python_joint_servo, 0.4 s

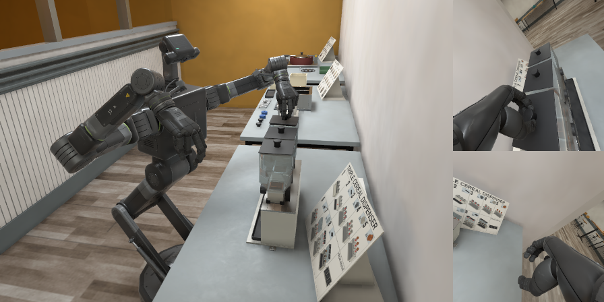R joints 111 75 -66 105 83 -95 30, 440 -399 454, 4 -2 -100, 100 -3 4, 36, tips 15 21 124, 24 73 125, 6 73 125, -10 40 66, -21 39 60. L joints 110 70 -77 118 101 -71 10, 417 226 387, 6 -4 -100, -74 67 -7, 15, tips 14 -32 124, 24 -62 125, 6 -63 125, -10 -42 56, -22 -42 51. Torso joints 260. Base. Camera 1002 -1026 831, -53 75 -40, 83 56 -4
right.servo_j([1.935, 1.303, -1.148, 1.827, 1.456, -1.658, 0.515])
right.gripper.move(0.036)
right.move_thumb(0.015, 0.021, 0.124)
right.move_index(0.024, 0.073, 0.125)
right.move_middle(0.006, 0.073, 0.125)
right.move_ring(-0.010, 0.040, 0.066)
right.move_little(-0.021, 0.039, 0.060)
left.servo_j([1.911, 1.226, -1.340, 2.067, 1.770, -1.241, 0.171])
left.gripper.move(0.015)
left.move_thumb(0.014, -0.032, 0.124)
left.move_index(0.024, -0.062, 0.125)
left.move_middle(0.006, -0.063, 0.125)
left.move_ring(-0.010, -0.042, 0.056)
left.move_little(-0.022, -0.042, 0.051)
torso.move(0.260)
base.move(0.000, 0.000, 0.000)

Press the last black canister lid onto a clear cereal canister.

right.move_ring(-0.010, 0.041, 0.065)
left.servo_j([1.914, 1.213, -1.348, 2.103, 1.717, -1.252, 0.201])
left.gripper.move(0.000)
left.move_thumb(0.015, -0.044, 0.121)
left.move_index(0.022, -0.055, 0.123)
left.move_middle(0.006, -0.056, 0.122)
left.move_ring(-0.010, -0.042, 0.057)
left.move_little(-0.021, -0.041, 0.051)
